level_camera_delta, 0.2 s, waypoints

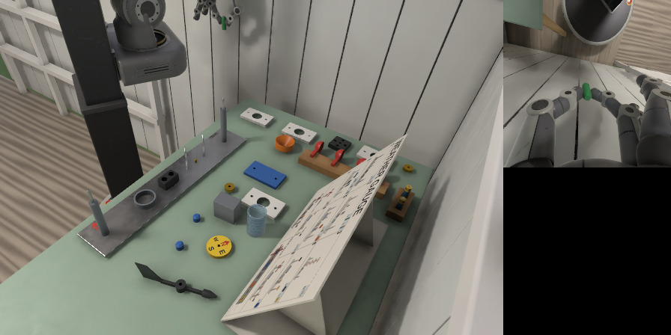R -81 449 1271, -6 100 3, -91 -7 40, 9, tips 0 -18 175, 30 94 176, 0 14 177, -30 94 176. Base. Camera 665, 3 68 74, 100 -4 0

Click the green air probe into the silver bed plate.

R543500457499527499491t500524489i500500500m500463479r500500500 B500500500
